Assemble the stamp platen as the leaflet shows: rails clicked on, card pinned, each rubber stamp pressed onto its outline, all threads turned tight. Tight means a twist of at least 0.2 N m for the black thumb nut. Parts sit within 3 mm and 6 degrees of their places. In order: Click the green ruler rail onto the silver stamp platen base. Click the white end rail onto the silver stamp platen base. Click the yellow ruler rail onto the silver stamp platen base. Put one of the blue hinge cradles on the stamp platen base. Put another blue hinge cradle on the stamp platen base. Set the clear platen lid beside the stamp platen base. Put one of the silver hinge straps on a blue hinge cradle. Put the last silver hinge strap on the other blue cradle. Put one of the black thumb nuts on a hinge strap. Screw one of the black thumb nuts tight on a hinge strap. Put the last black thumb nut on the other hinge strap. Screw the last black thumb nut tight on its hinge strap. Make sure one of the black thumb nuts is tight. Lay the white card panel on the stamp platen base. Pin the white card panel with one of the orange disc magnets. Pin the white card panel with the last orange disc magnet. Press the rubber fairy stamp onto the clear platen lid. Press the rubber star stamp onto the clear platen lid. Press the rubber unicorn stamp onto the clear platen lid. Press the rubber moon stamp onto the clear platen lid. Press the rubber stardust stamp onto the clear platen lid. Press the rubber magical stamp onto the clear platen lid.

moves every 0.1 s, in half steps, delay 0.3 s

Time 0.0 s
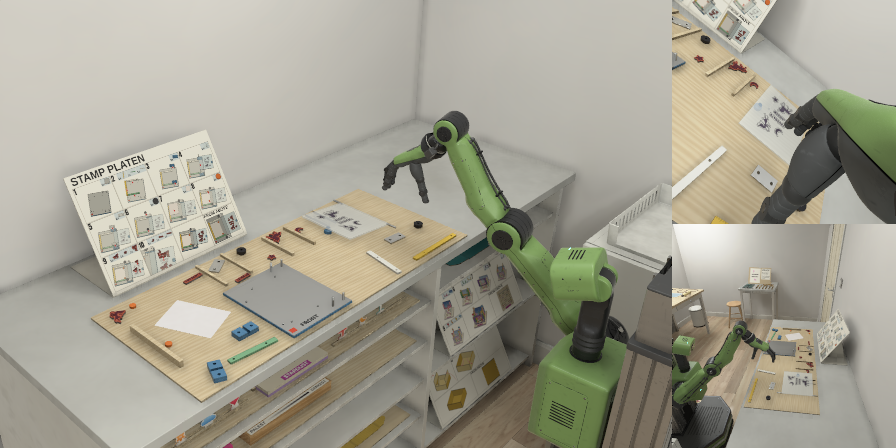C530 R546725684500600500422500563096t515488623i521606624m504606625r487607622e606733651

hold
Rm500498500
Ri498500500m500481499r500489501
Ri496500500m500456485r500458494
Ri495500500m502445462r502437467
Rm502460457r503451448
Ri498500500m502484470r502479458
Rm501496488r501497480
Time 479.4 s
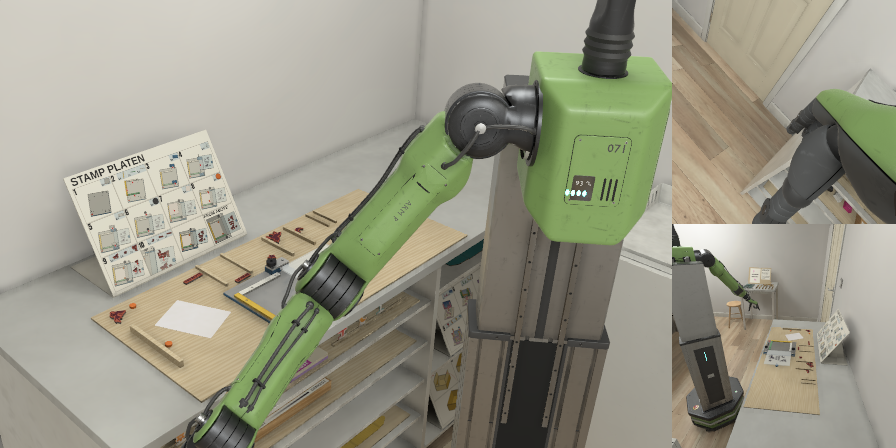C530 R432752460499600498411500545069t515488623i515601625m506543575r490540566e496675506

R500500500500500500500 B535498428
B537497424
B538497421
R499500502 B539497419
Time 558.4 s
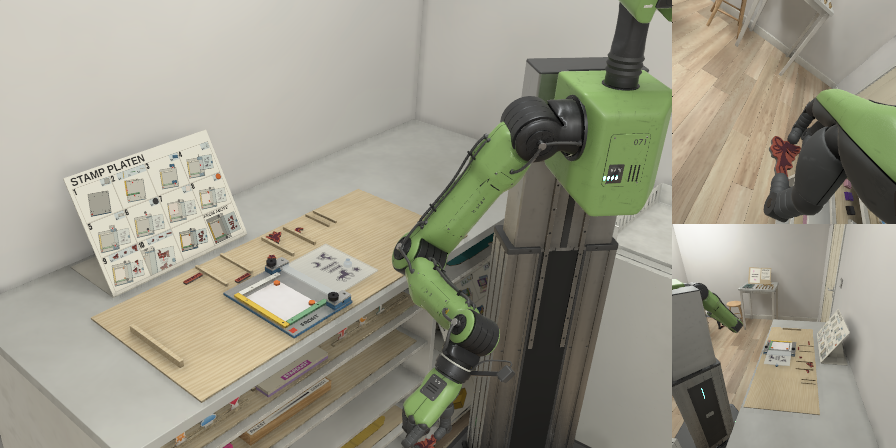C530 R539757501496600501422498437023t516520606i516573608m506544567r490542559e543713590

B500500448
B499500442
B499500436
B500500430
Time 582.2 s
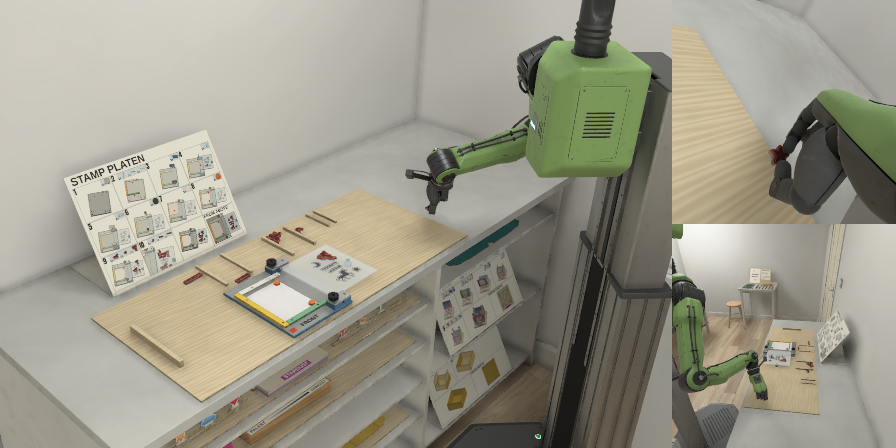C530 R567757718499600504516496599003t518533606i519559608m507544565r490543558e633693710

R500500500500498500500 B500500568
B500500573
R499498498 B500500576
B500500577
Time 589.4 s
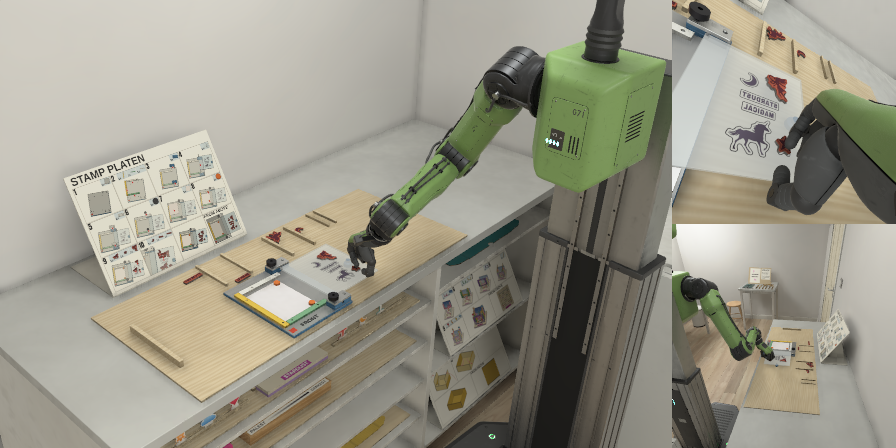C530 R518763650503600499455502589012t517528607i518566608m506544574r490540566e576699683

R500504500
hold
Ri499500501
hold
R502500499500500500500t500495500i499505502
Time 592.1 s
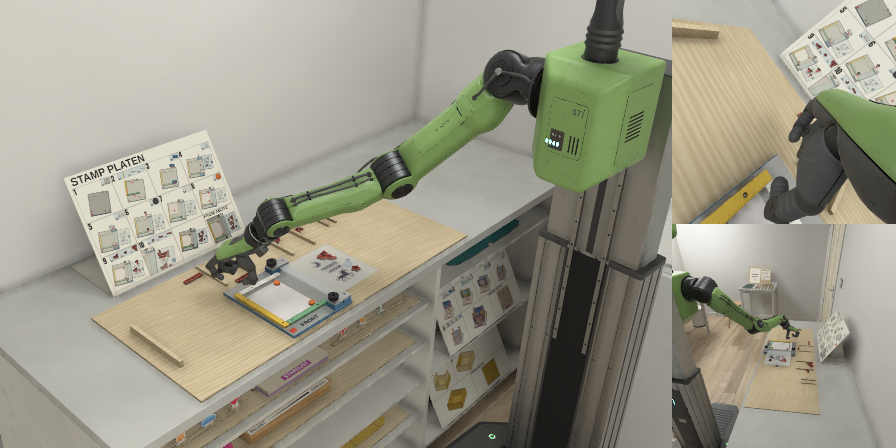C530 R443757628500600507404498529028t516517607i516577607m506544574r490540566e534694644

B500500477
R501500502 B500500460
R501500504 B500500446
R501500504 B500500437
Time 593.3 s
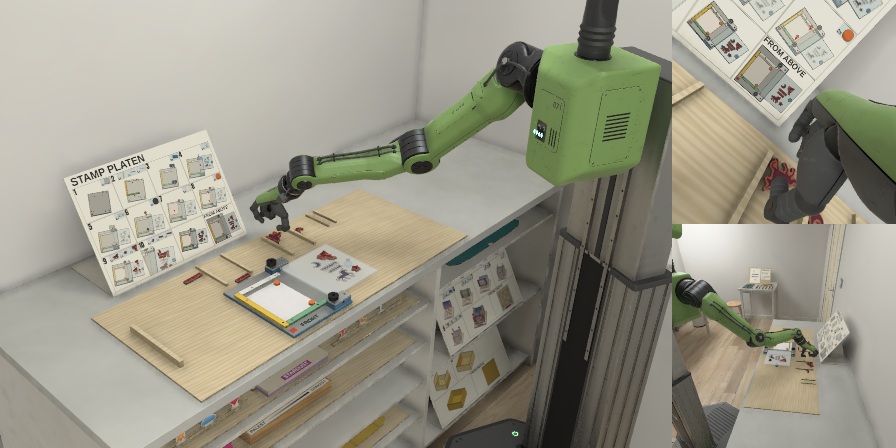C530 R463757700503600507422498563028t516517607i516577607m506544574r490540566e554694680

hold
hold
hold
R496516495498498501500
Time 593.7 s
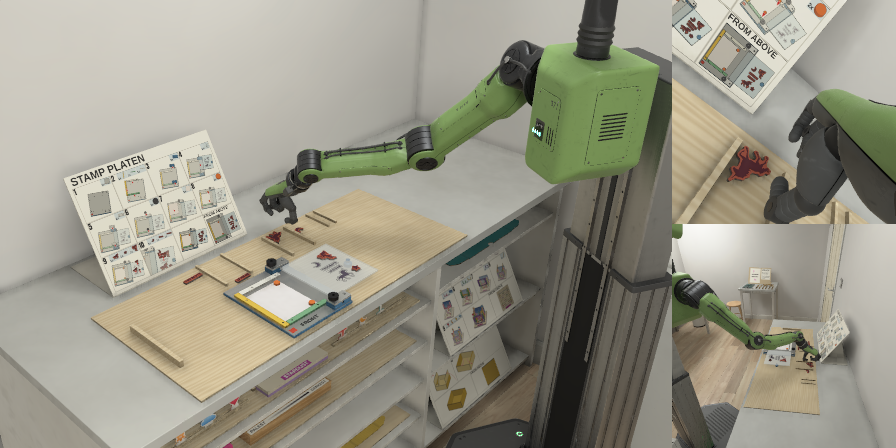C530 R465757704503600507424498565028t516517607i516577607m506544574r490540566e556694682

R490534488494496502500
R487540485494496502500
R489538489494496502500
R494534493494498502500
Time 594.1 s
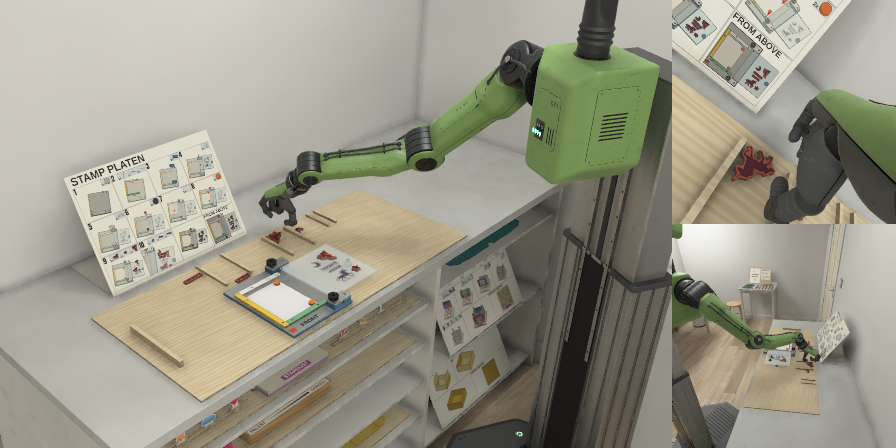C530 R464761703502600505423499564028t516517607i516577607m506544574r490540566e554694680

R499528498
R500518500499500502500
R502512501499500502500
hold
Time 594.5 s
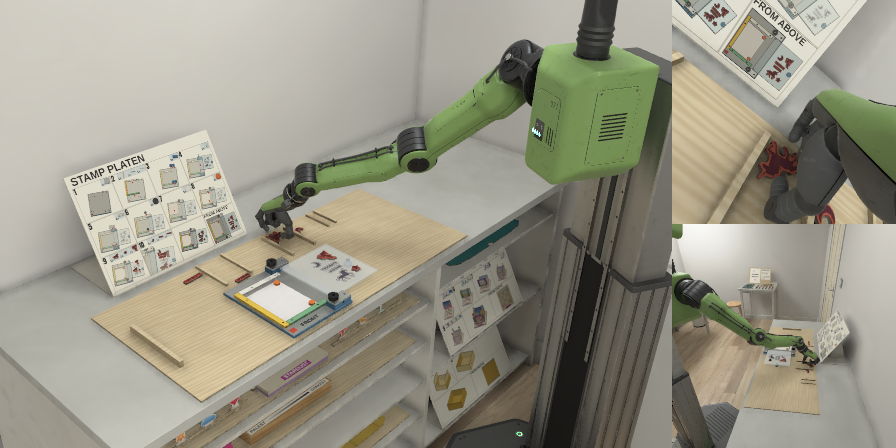C530 R462768701501600501422500562028t516517607i516577607m506544574r490540566e549692675

hold
hold
R500500500t501505500i500495500
hold
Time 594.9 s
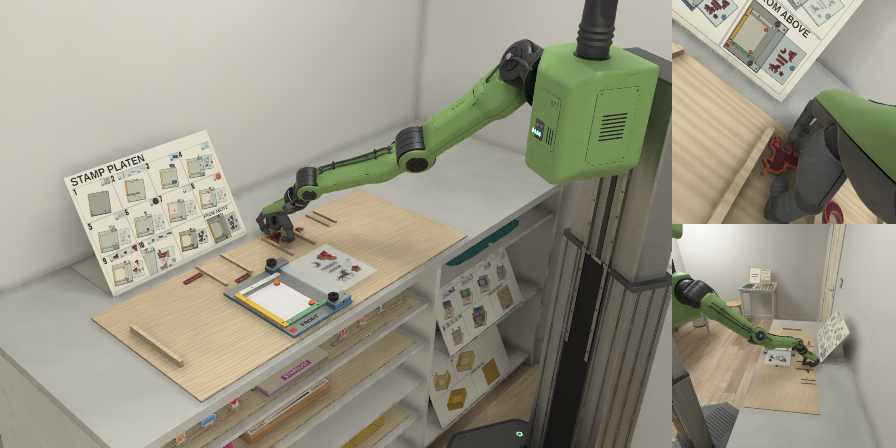C530 R463770701500600501422500562027t516517607i516577607m506544574r490540566e549692675

R498500499i501495500
R499500498t500499500i500499500
Rt500500499i500498499m500500499r500500499
Rt500502499i500497499m500500497r500500497
Rt500503499i500496499
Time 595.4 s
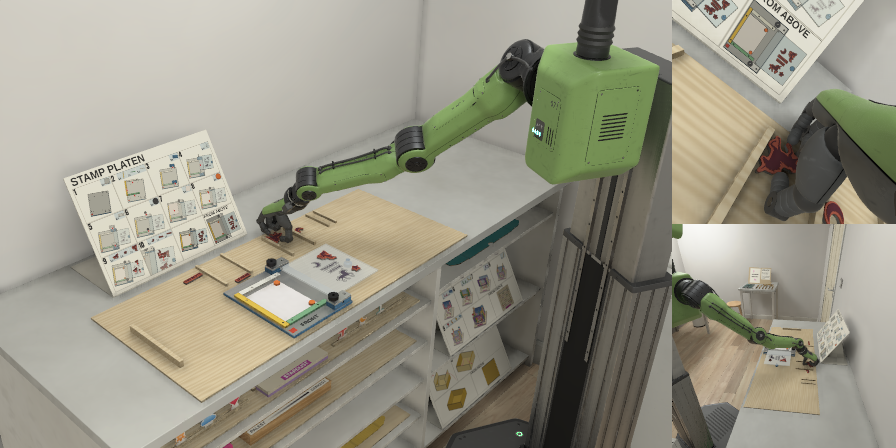C530 R462770701500600500422500562021t516521607i517572607m506544574r490540566e549692675

Rt501504499i501495499m500500497r500500497
Rt500502500i500498500m500500497r500500497
Rt500503500i500498500m500500497
Ri500497500m500500497r500500497
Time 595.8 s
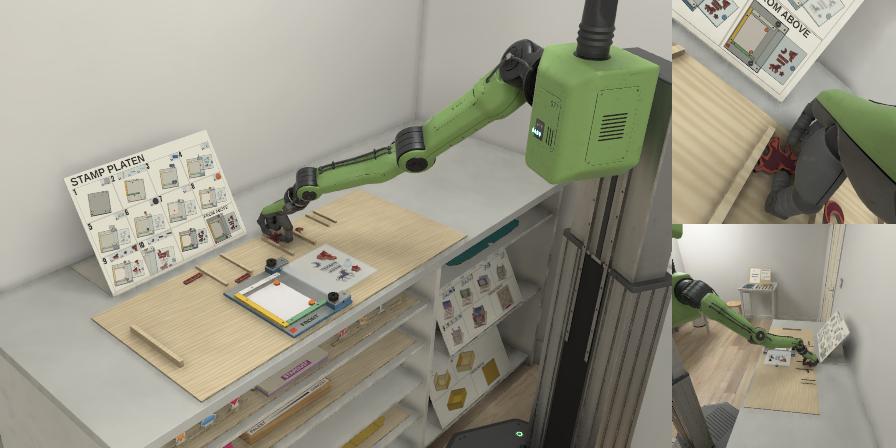C530 R463770701500600500422500562019t516522606i517569607m506544571r490540563e549692675

Rt501504499m500500497r500501498
Ri500496499r500501498
Ri501495499m500501498
Rt501505498m500501498r500501498
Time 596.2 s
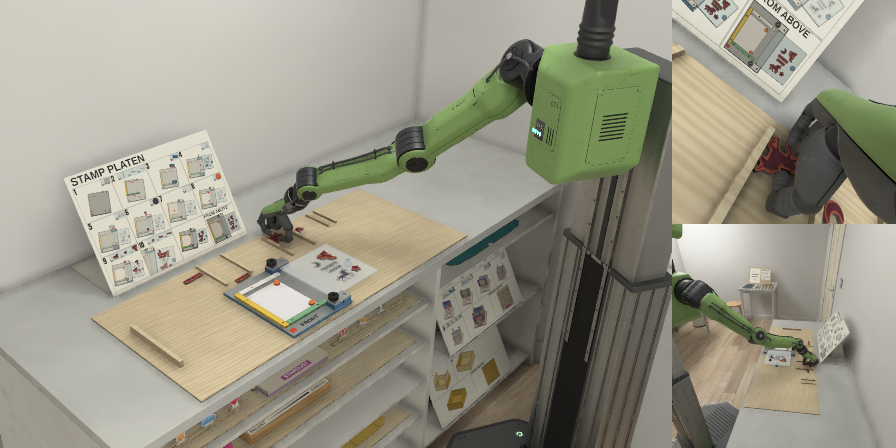C530 R463770701500600500422500562018t516523607i517569607m506544566r490541558e549692675

R500496500t501506498i501494498m500501498
R500486500m500500498r500501498e498482499
R498468501e495462497
R498450499500500500500t502505498e500456500
R501444498t502505499i501495499e508462506
R502446501t501503500e508460506
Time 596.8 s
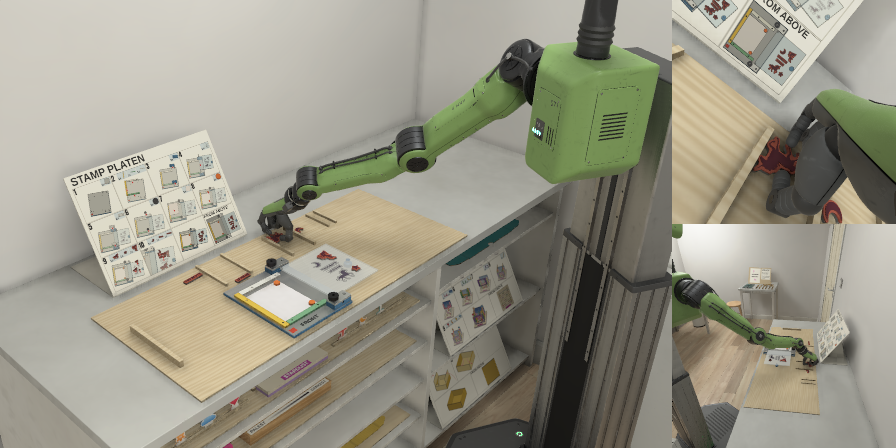C530 R463768701501600500422500562017t515524607i517568607m506545563r490543556e549688675

R500502500500500500500t500503500i500498500e492488494
Rt500503500i500497500e497520497
Rt500503499i500497500
Rt501503499i501497500
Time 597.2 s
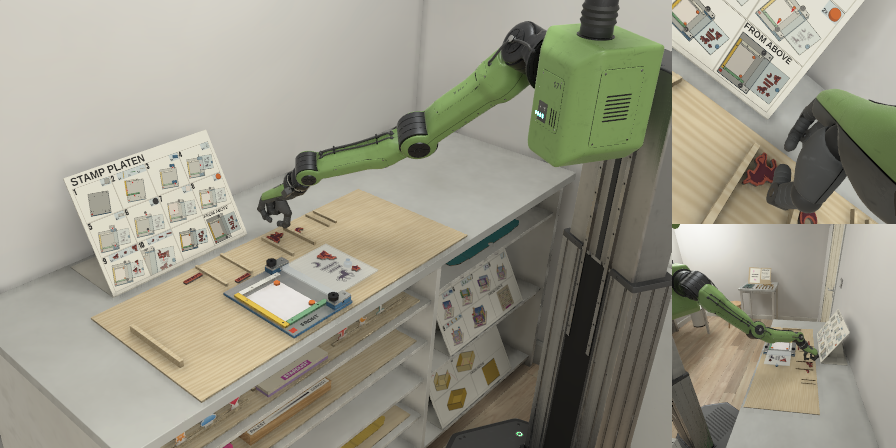C530 R463759701500600501422500562007t517531605i518562606m506545563r490543556e549681675

Rt501503500i501497500
Rt500503500i500497500
Rt500496502i499506502m500499508r500498507
Rt499487502i498515502
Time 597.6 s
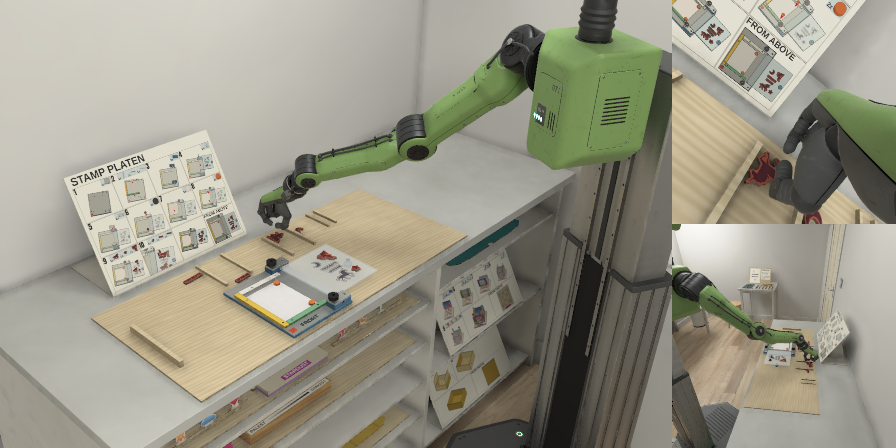C530 R462761701500600501422500562002t518534604i519558606m506545563r490543556e549684675

Rt497483502i497518501
Rm500500505r500499505
Ri499506500
Rt500498500
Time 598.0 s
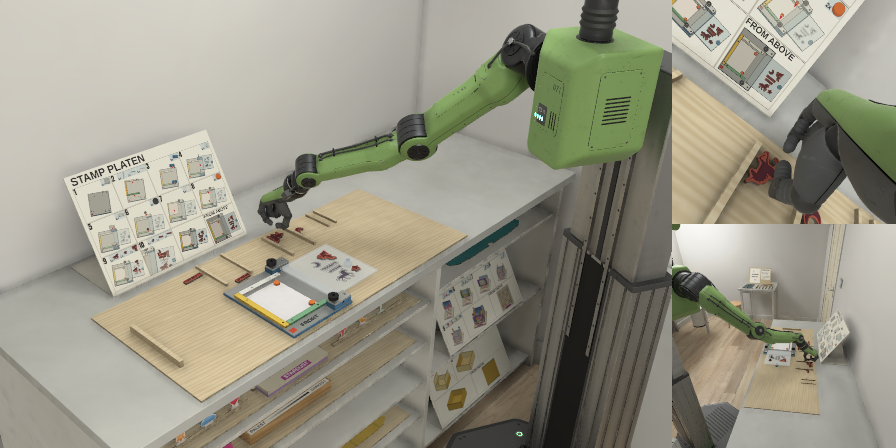C530 R462761701500600501422500562018t517524607i517570608m506543571r490541563e549684675

hold
hold
R500484500502502499500
R500470500
R502464499504502499500
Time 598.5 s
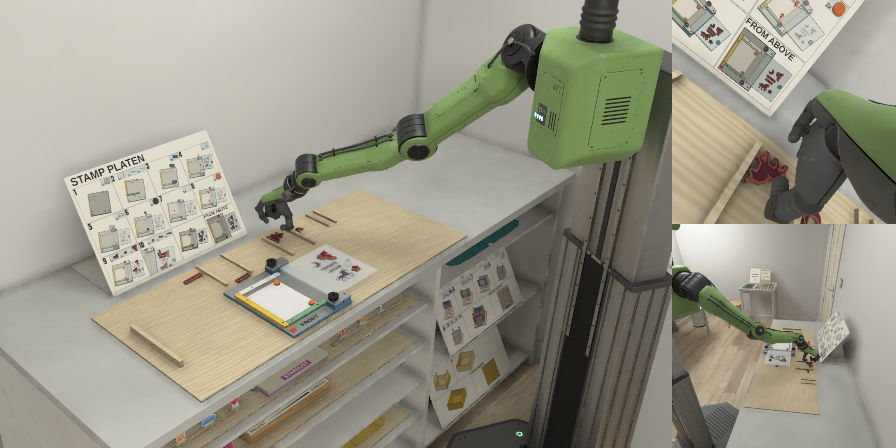C530 R462761701500600501422500562027t516518607i516576608m506543574r490540566e549684675

R502468499504502499500
R500480500
hold
hold
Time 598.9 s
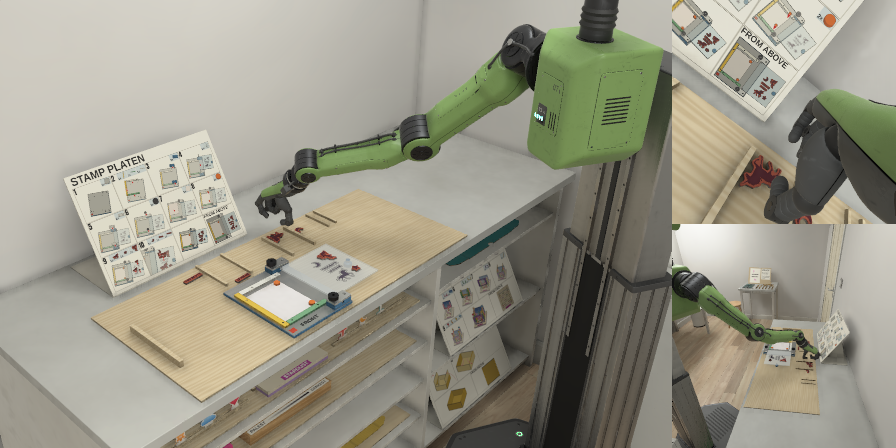C530 R462755701501600503423499563027t516518607i516576608m506543574r490540566e552685678

hold
hold
B500500493
B500500481
B500500467
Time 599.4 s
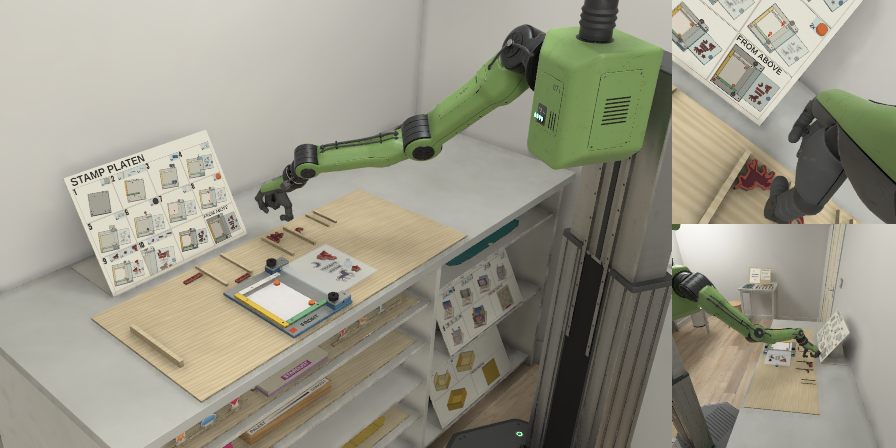C530 R462753701501600503423499564027t516518607i516576608m506543574r490540566e553685678

R503500503 B500500456
B500500445
B500500436
R500500500 B500500430
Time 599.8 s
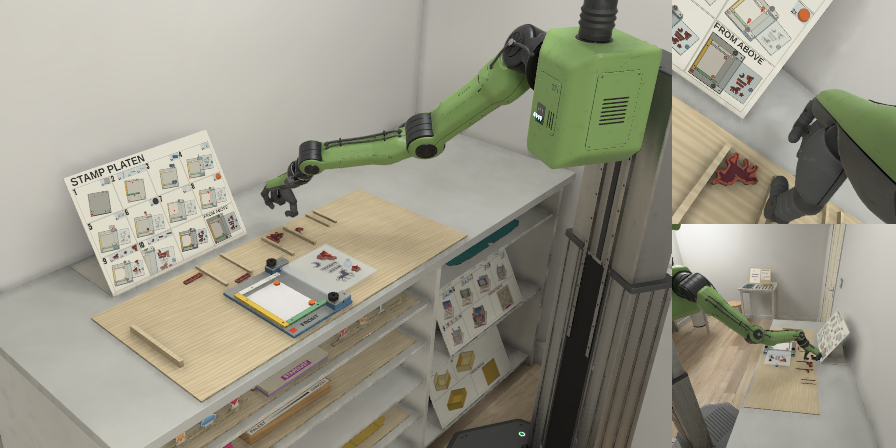C530 R469753712501600503427499569027t516518607i516576608m506543574r490540566e559685685

R500500500 B500500426
B500500425
B500500425
B500500429
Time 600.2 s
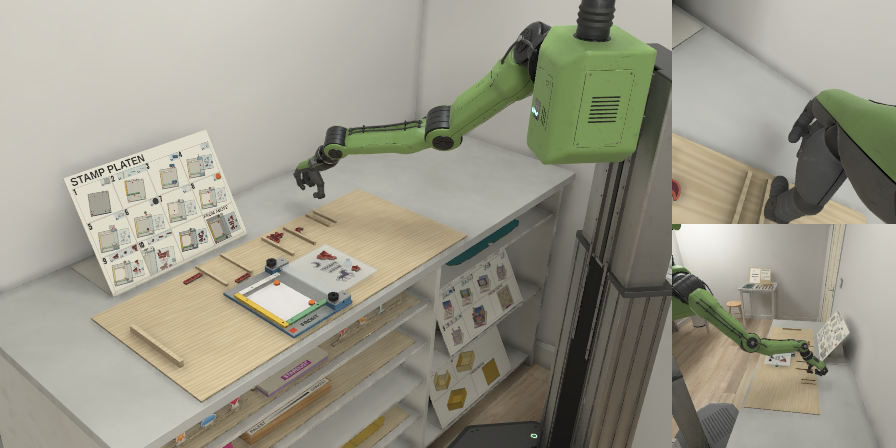C530 R492753743502600503442499582027t516518607i516576608m506543574r490540566e575685699

B500500435
B500500443
B500500452
B500500464
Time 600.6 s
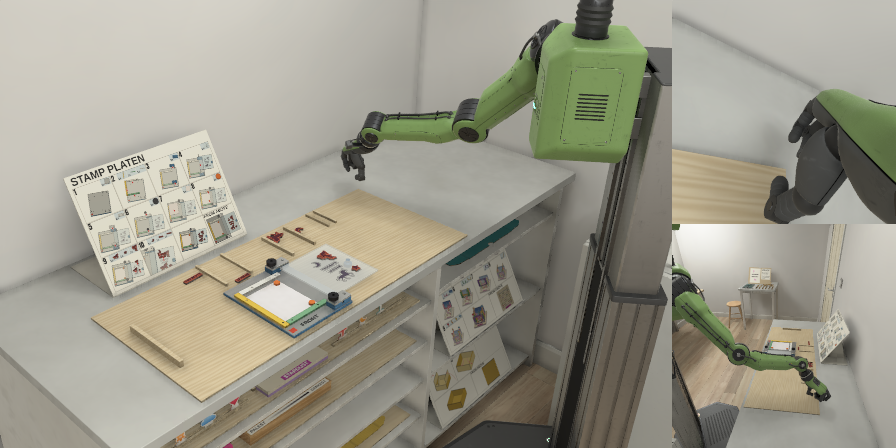C530 R527753773502600502464499593027t516518607i516576608m506543574r490540566e595685710

B500500477
R498498499 B500500490
R497498497
hold
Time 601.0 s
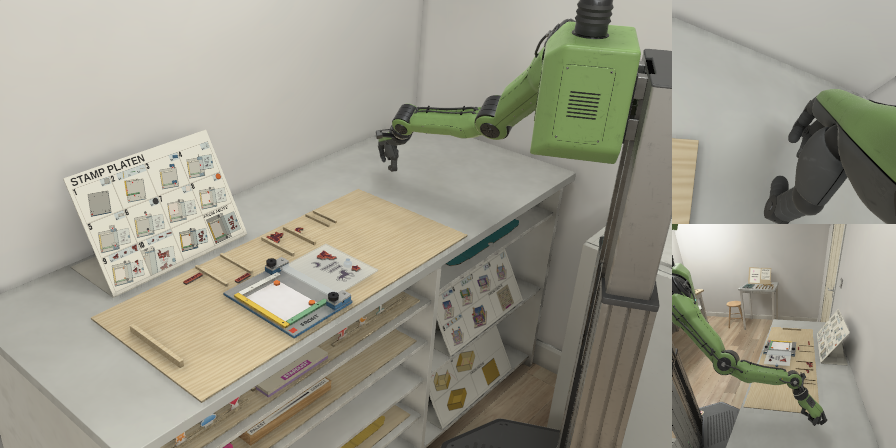C530 R546753784503600502474499597027t516518607i516576608m506543574r490540566e606685713

hold
hold
R477496486498496501500i500499500
R452492468496490499500
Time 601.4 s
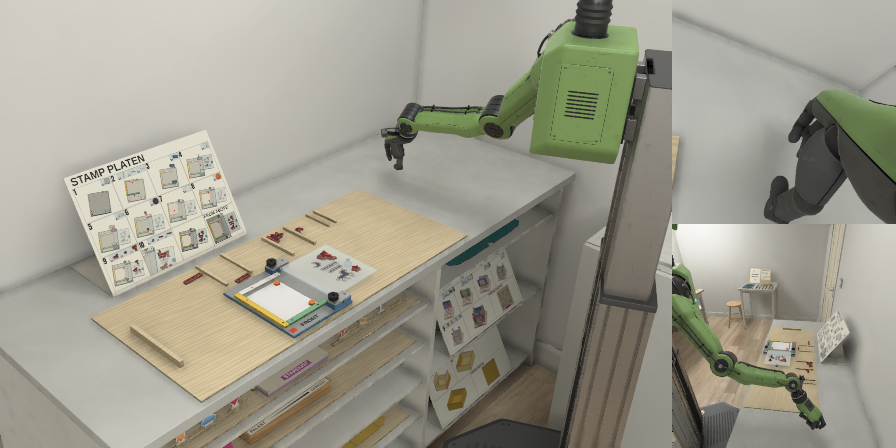C530 R547753784503600502475499597027t516518607i516576608m506543574r490540566e607686713

R428484451494484500500
R417480442494480500500t501500500
R410474436494476500500
R404468431494474500500
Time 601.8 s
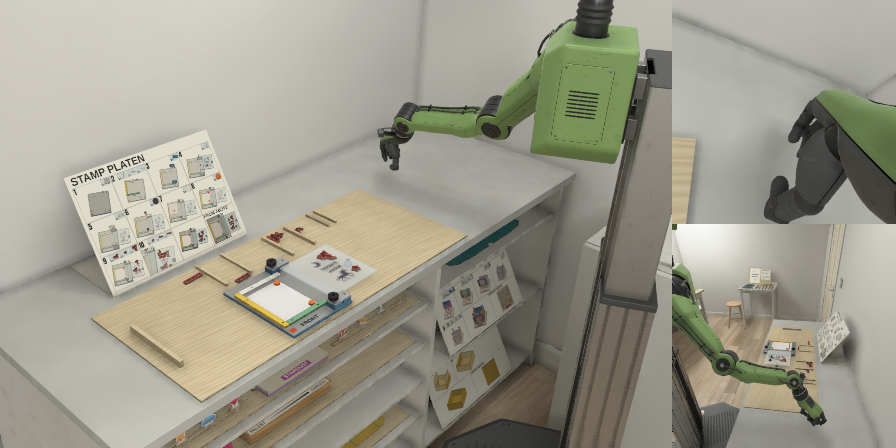C530 R540752780503600500470501595026t516518607i516576608m506543574r490540566e601685711

R403462427494474500500
R404458425494474500500
R409454426496472499500
R411450425496472501500
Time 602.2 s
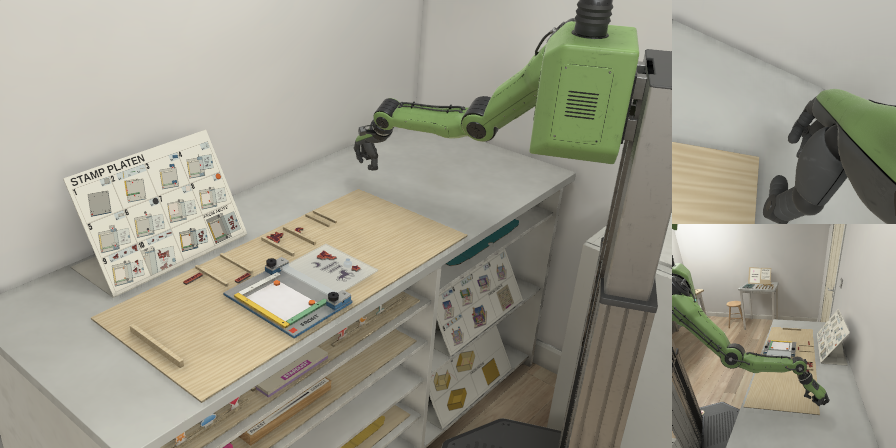C530 R518745764504600495451506587026t516518607i516575608m506543574r490540566e590683705

R413446425497472503500
R416442424499472502500
R420436422499470502500
R422432422501470502500
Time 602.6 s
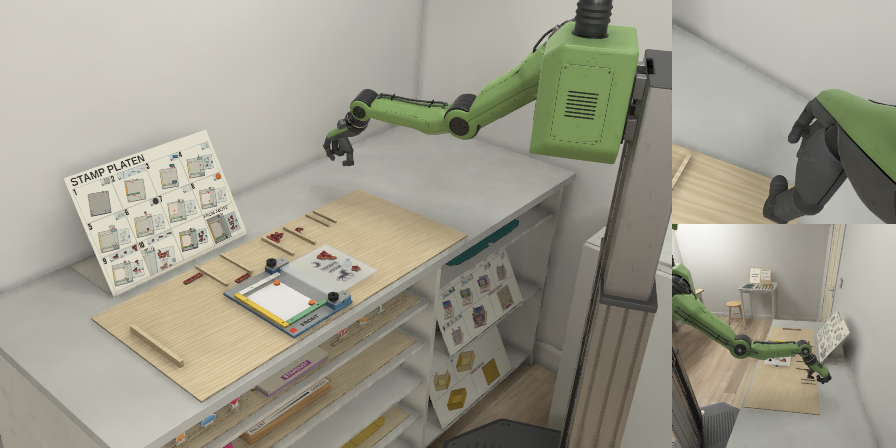C530 R501736750504600493436508576026t517518607i516575608m506543574r490540566e578679699

R426430421501470504500
R430428420503470503500
R434424421503470503500
R440424419503470503500
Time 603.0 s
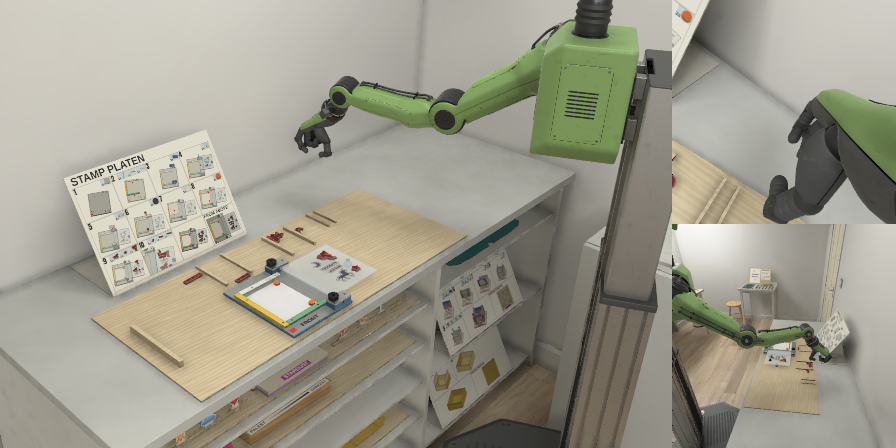C530 R483722733504600494421507560026t517518607i516575608m506543574r490540566e568672692

R447424421505470503500
R452426426505472505500
R462438438505478505500
R475454453503482503500
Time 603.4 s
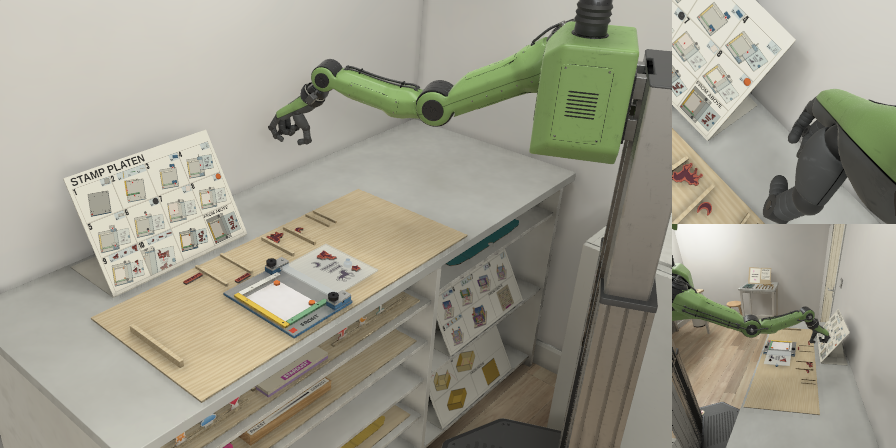C530 R470705716503600498409504541026t517518607i516575608m506543574r490540566e559664685

R487476475
R495492491500498500500
hold
R500500500500500500500
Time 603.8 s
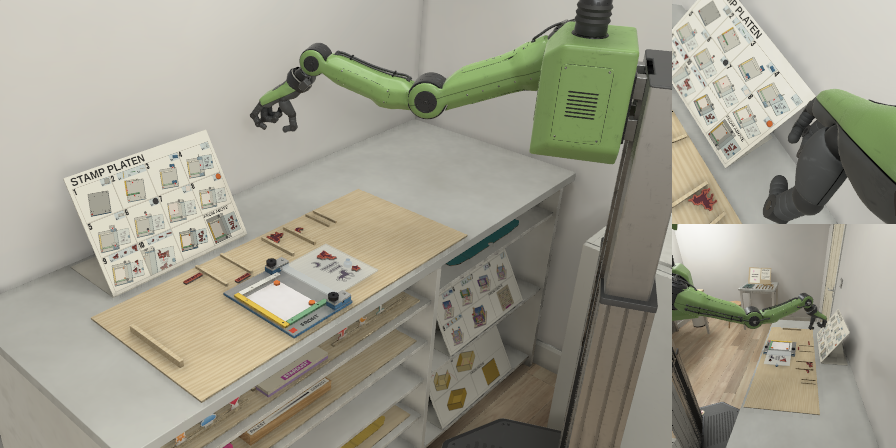C530 R462693705500600502403500526026t517518607i516575608m506543574r490540566e555659681

hold
R499506498
R500514500e500514500
R500522500e500524500
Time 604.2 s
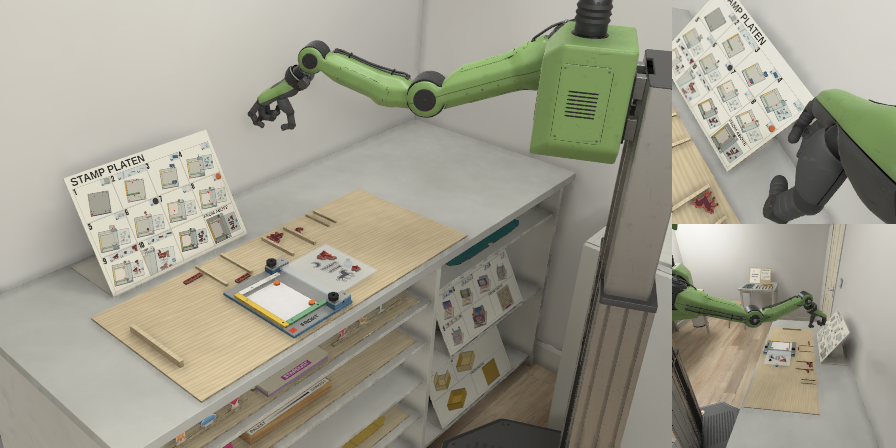C530 R462693705500600502403500526026t517518607i516575608m506543574r490540566e555659681

R500530500e500534500
R500538500e500538500
R500546500e500542500
R500550500e500544500
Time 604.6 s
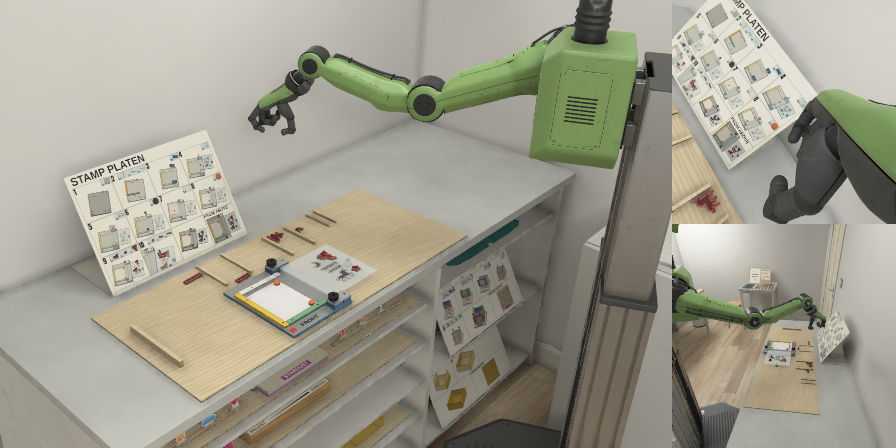C530 R462698705500600502403500526026t517518607i516575608m506543574r490540566e555664681

R500548500e500544500
R500542500e500542500
R500540500e500540500
R500540500e500540500
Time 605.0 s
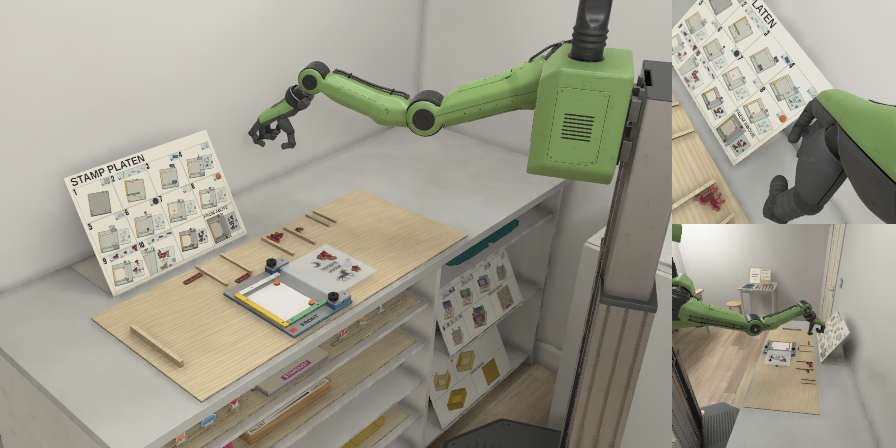C530 R462708705500600502403500526026t517518607i516575608m506543574r490540566e555673681

R500542500e500542500
R500544500e500544500
R500540500e500542500
R500540500e500542500
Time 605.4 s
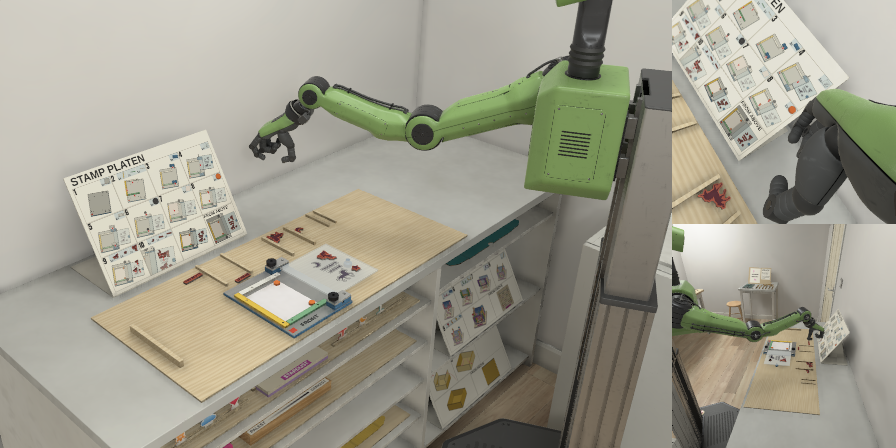C530 R462719705500600502403500526026t517518607i516575608m506543574r490540566e555682681

R500542500e500542500
R500542500e500542500
R500542500e500542500
R500542500e500542500
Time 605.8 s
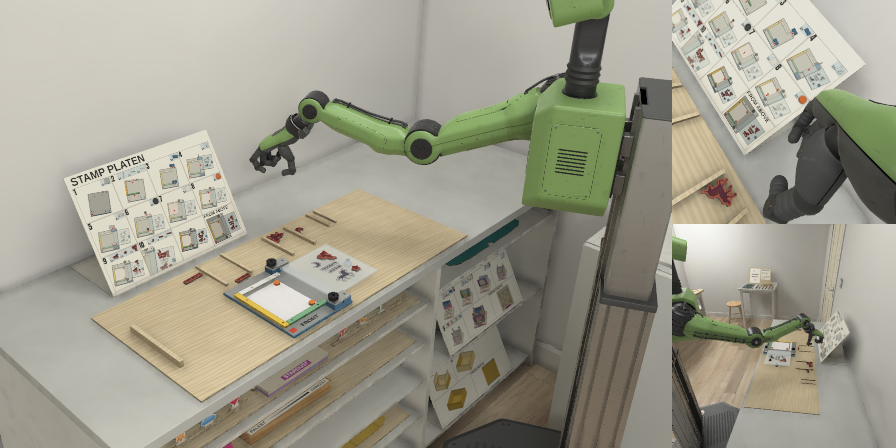C530 R462728705500600502403500526026t517518607i516575608m506543574r490540566e555692681

R500542500e500542500
R500542500e500542500
R500542500e500542500
R500540500e500542500
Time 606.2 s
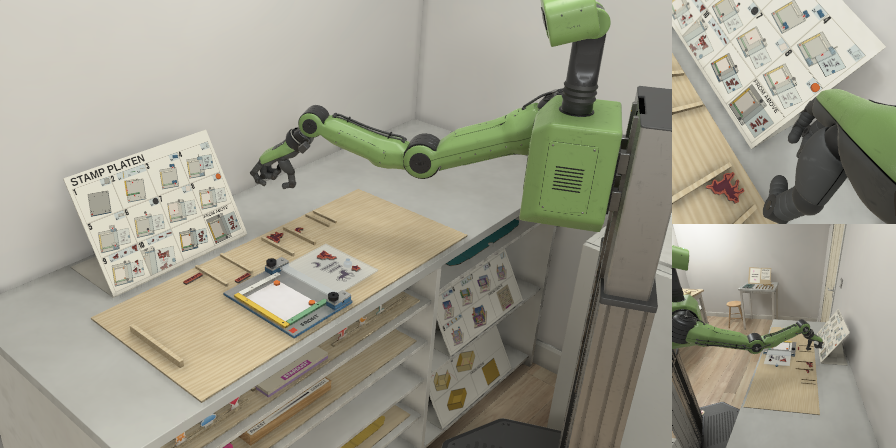C530 R462736705500600502403500526026t517518607i516575608m506543574r490540566e555701681

R502542499e500544500
R500540500e500542500
R500542500e500542500
R500540500e500542500
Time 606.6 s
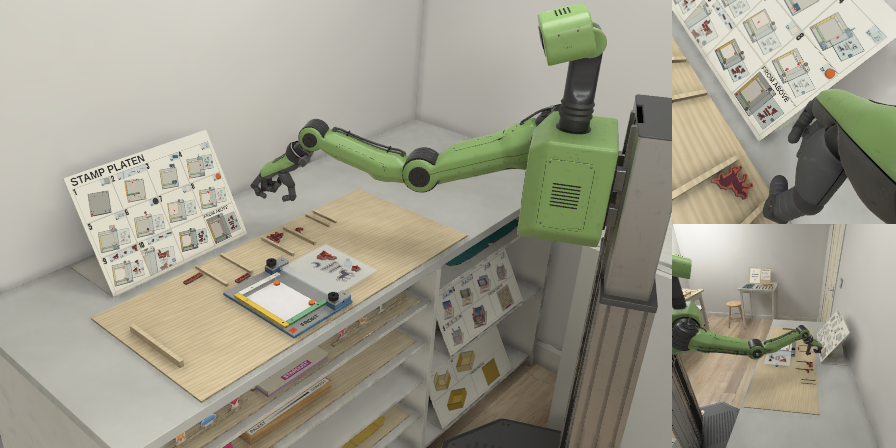C530 R462745705500600502403500526026t517518607i516575608m506543574r490540566e555710681

R499538498e500540500
R499532498e498538501
R500522500e498532501
R500512500
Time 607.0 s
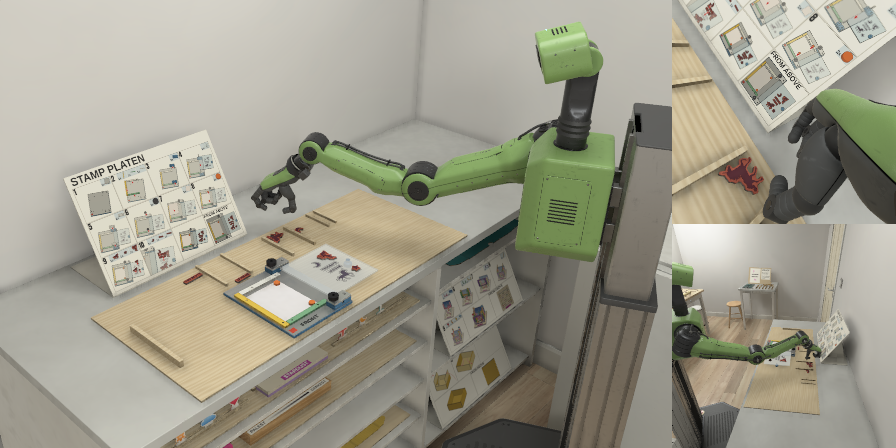C530 R462754705500600502403500526026t517518607i516575608m506543574r490540566e555719681

hold
hold
hold
hold
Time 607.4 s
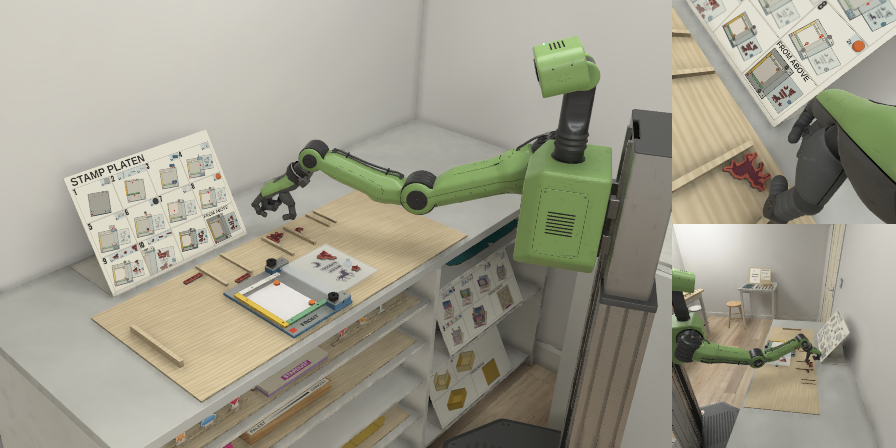C530 R462757705500600502403500526026t517518607i516575608m506543574r490540566e555723681

R500502500
R499504498
R500514492
R499524488498498501500
R496530487
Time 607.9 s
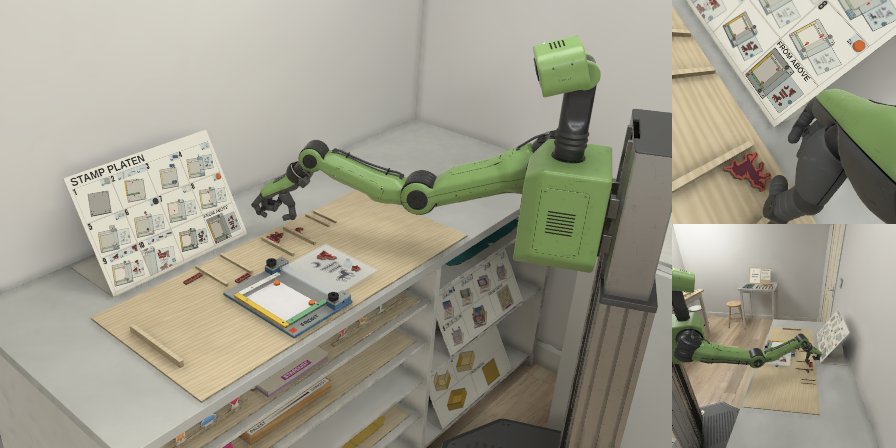C530 R462757705500600502403500526026t517518607i516575608m506543574r490540566e555723681

R498530484
R498528484498498501500
R498526486
R498520492
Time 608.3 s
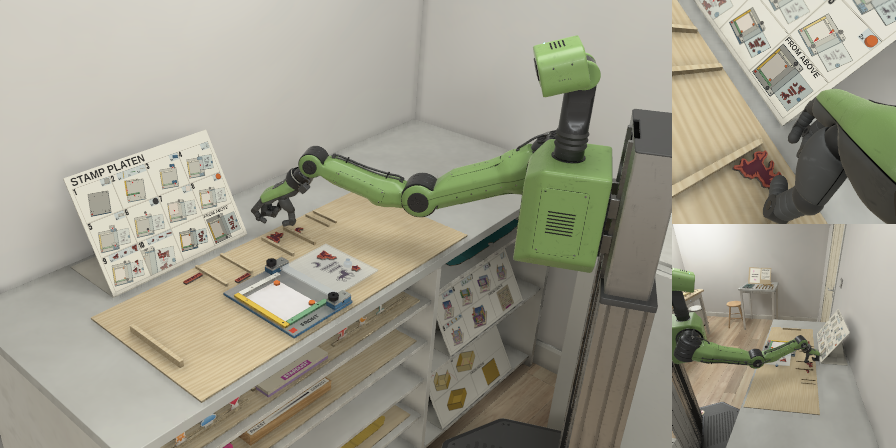C530 R462762702500600501403500525026t517518607i516575608m506543574r490540566e555725679

R499516498
R500514500
R500514500
R500512500
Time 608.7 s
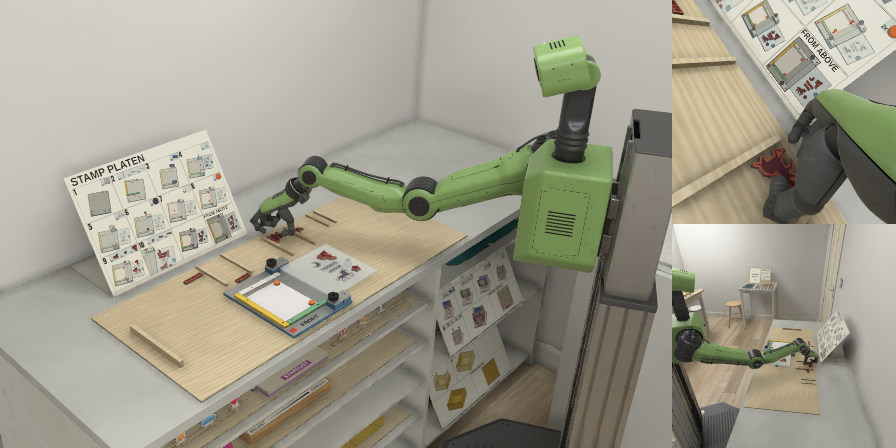C530 R461767700500600500403500524026t517518607i516575608m506543574r490540566e556726678

R500508500
hold
hold
hold
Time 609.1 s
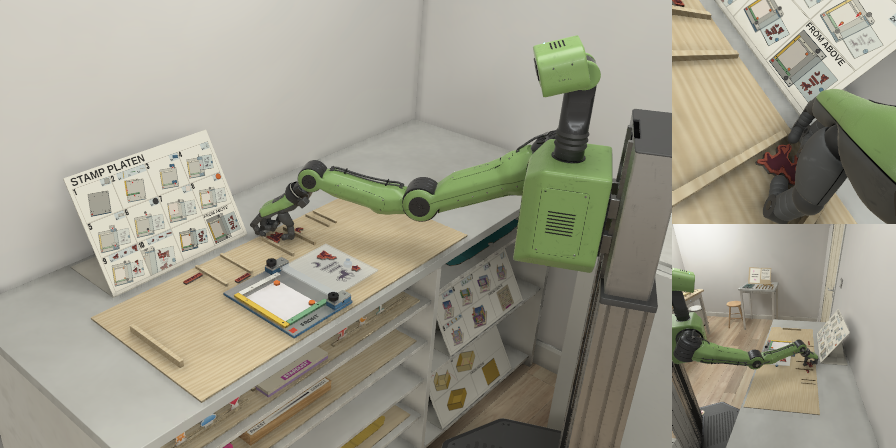C530 R461770700500600500403500524026t517518607i516575608m506543574r490540566e556727678

hold
R502502501
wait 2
Rt500502500i500498500
Rt500505499i500495500
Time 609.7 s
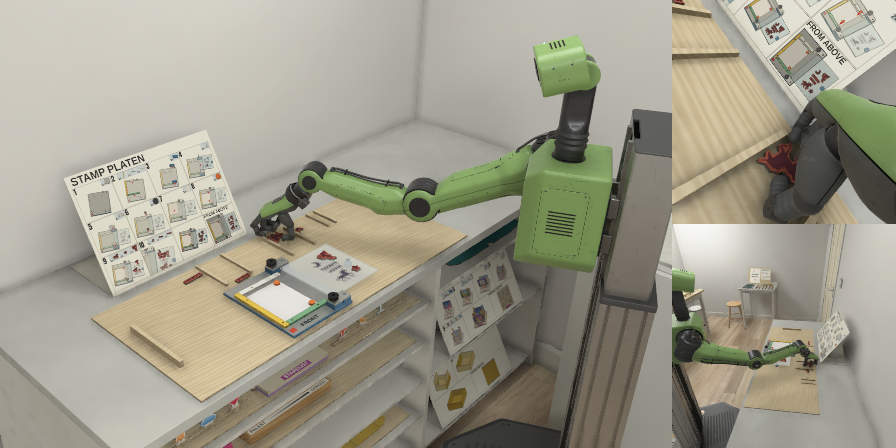C530 R462770700500600500403500524026t517518607i516575608m506543574r490540566e556727678

hold
Rt500503500i500495500
Rt500498500i500499500
Rt500500499i501497499m500500499r500501498
Rt500503499i501495498m500500497r500500497
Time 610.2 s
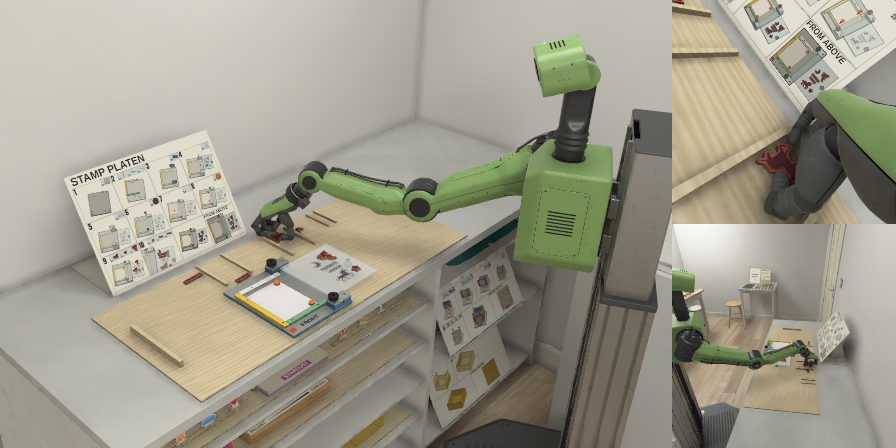C530 R462770700500600500403500524021t517522606i517572608m506543574r490540566e556727678

Rr500500497
Rt500505499i500495499m500500497r500500497
Rt500503500i500497500m500500497r500500497
Rt500502500i500498500m500500497r500500497
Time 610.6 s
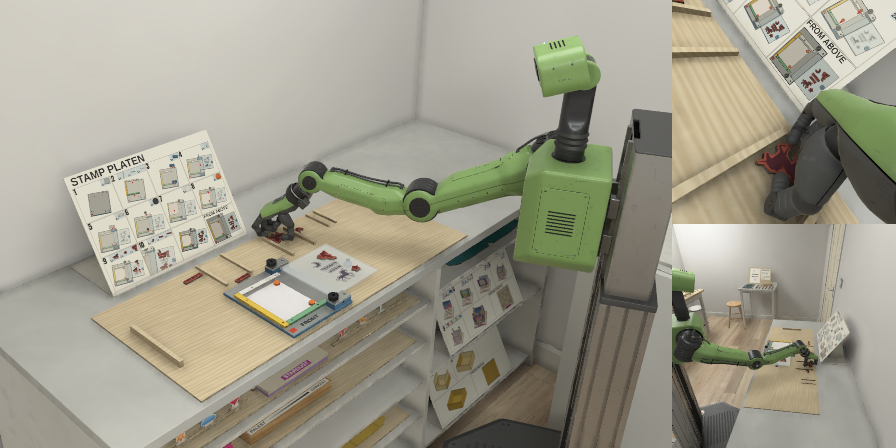C530 R462770700500600500403500524020t516521606i517570607m506543572r490540564e556727678

Ri500497499m500500497r500501498
Rm500500497r500501498
R500502500t500502499m500501498r500501499
Rt501503499i501496499r500501499
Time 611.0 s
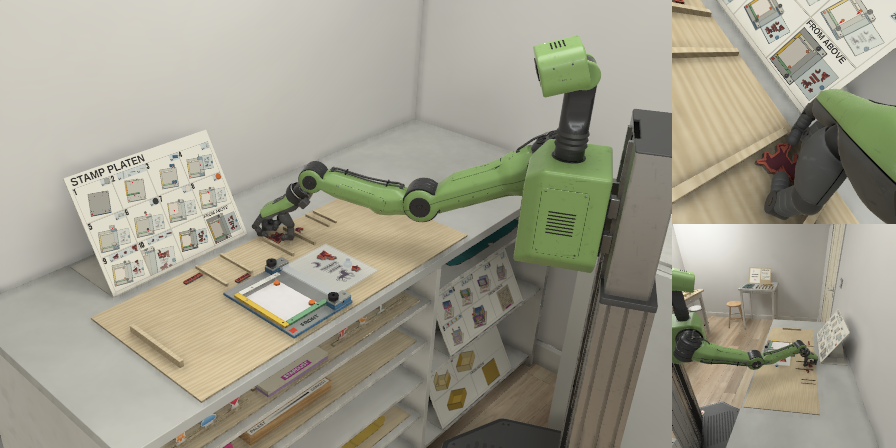C530 R462770700500600500403500524020t516522607i517571607m506543568r490540560e556727678

Rt500502499i500497499
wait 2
Ri500497500m500500501r500500501
R500496500
R500488500e498484501
R498476501e498472501
